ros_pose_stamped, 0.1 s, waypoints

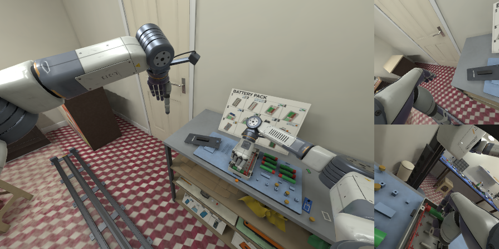R 444 -360 31, -10 13 -99, -62 77 17, 11, tips 17 30 106, 16 69 112, 6 44 74, -10 41 66, -21 39 60. L 589 -40 341, 0 0 -100, -100 0 0, 96, tips 15 12 123, 21 -106 124, 4 -106 125, -13 -107 122, -28 -104 102. Base. Camera 136 -20 560, 79 -18 -58, -23 -97 0
right_pose: {position: {x: 0.4443, y: -0.3599, z: 0.0309}, orientation: {x: 0.331, y: -0.940, z: -0.080, w: 0.028}}
right_gripper: {position: 0.0109}
right_thumb: {thumb_x: 0.0173, thumb_y: 0.0303, thumb_z: 0.1064}
right_index: {index_x: 0.0164, index_y: 0.0687, index_z: 0.1118}
right_middle: {middle_x: 0.0064, middle_y: 0.0437, middle_z: 0.0739}
right_ring: {ring_x: -0.0100, ring_y: 0.0406, ring_z: 0.0656}
right_little: {little_x: -0.0212, little_y: 0.0388, little_z: 0.0597}
left_pose: {position: {x: 0.5894, y: -0.0400, z: 0.3407}, orientation: {x: 0.707, y: -0.707, z: 0.000, w: 0.000}}
left_gripper: {position: 0.0960}
left_thumb: {thumb_x: 0.0150, thumb_y: 0.0120, thumb_z: 0.1231}
left_index: {index_x: 0.0211, index_y: -0.1057, index_z: 0.1242}
left_middle: {middle_x: 0.0040, middle_y: -0.1062, middle_z: 0.1253}
left_ring: {ring_x: -0.0126, ring_y: -0.1069, ring_z: 0.1215}
left_little: {little_x: -0.0282, little_y: -0.1044, little_z: 0.1022}
base: {forward: 0.0000, left: 0.0000, turn_left: 0.000}

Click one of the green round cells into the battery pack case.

right_pose: {position: {x: 0.4440, y: -0.3679, z: 0.0469}, orientation: {x: 0.273, y: -0.959, z: -0.073, w: 0.018}}
right_gripper: {position: 0.0118}
right_thumb: {thumb_x: 0.0173, thumb_y: 0.0302, thumb_z: 0.1064}
right_index: {index_x: 0.0164, index_y: 0.0687, index_z: 0.1108}
right_middle: {middle_x: 0.0063, middle_y: 0.0438, middle_z: 0.0733}
right_ring: {ring_x: -0.0100, ring_y: 0.0407, ring_z: 0.0656}
right_little: {little_x: -0.0210, little_y: 0.0388, little_z: 0.0598}
left_pose: {position: {x: 0.5889, y: -0.0396, z: 0.3412}, orientation: {x: 0.707, y: -0.707, z: 0.000, w: 0.000}}
base: {forward: 0.0004, left: 0.0003, turn_left: -0.001}
